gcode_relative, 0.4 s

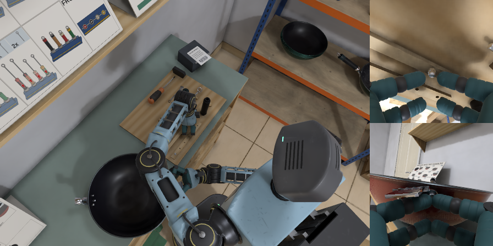R 308 170 61, 31 90 31, 92 -37 16, 0, tips 19 -7 110, 19 8 110, -19 6 110, -19 -7 112. L 467 -73 17, -13 -16 -98, 75 -67 1, 12, tips 18 14 109, 19 -14 109, -19 -14 109, -19 14 109. Base. Camera 105 348 1090, 32 -34 -88, -60 -80 9

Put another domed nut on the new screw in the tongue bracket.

T2 G91 G1 X1.3 Y0.7 Z-0.4 A0.0 B0.0 C0.0 S11.9
